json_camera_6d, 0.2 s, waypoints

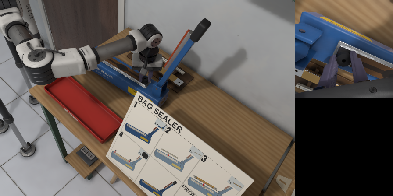R -9 -80 1067, -9 58 81, -99 -1 -10, 24. Base. Camera 1725, 9 -59 -81
{"arm": {"position": [-0.009, -0.080, 1.067], "rotation": [0.051, 0.811, -0.583, -0.995, -0.010, -0.100], "gripper": 0.024}, "base": [0.000, 0.000, 0.000]}

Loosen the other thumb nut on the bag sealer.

{"arm": {"position": [-0.009, -0.080, 1.067], "rotation": [0.562, 0.699, -0.443, -0.823, 0.415, -0.389], "gripper": 0.000}, "base": [0.000, 0.000, 0.000]}
